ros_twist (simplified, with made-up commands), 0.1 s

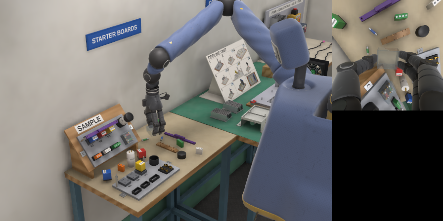R 695 -5 113, -1 0 -100, -87 50 1, 49, tips 0 -36 176, 15 36 178, -15 36 178. Camera -343 1392 1069, 51 -74 -45, -83 -56 -1

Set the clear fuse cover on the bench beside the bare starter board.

twist: {linear: {x: -0.132, y: 0.073, z: -0.076}, angular: {x: 0.03, y: 0.02, z: 1.12}}
gripper: {position: 0.034}
thumb: {thumb_x: 0.000, thumb_y: 0.000, thumb_z: 0.000}
index: {index_x: 0.000, index_y: 0.000, index_z: 0.000}
middle: {middle_x: 0.000, middle_y: 0.000, middle_z: 0.000}
